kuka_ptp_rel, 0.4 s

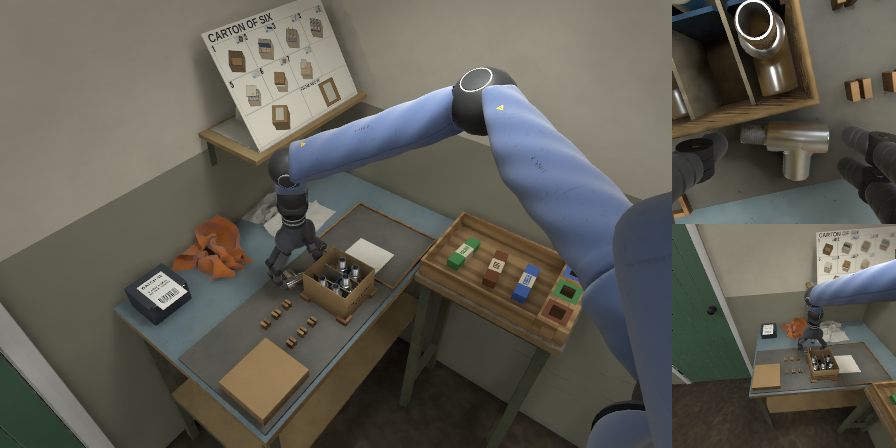R joints 99 27 -125 81 -61 13 56, 886 -231 64, 0 0 -100, 4 100 0, 99, tips 0 -61 177, 15 60 178, -15 60 178. Torso joints 750. Base. Camera 147 194 988, 60 -45 -67, -60 -80 0

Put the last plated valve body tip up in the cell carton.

PTP_REL {A1 -1.83, A2 -0.34, A3 -0.02, A4 -1.12, A5 0.96, A6 -0.90, A7 -0.42}
GRIP(99.6)
